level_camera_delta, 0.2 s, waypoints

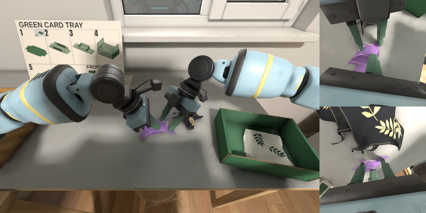R 27 351 261, -47 83 -31, 56 1 -83, 44. L -13 343 243, 49 87 5, 11 0 -99, 0. Base. Head 0 46. Camera 1147, 0 72 70, 100 0 0

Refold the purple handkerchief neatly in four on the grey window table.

R500514500500500498500 L500507501500500500500 B500500500
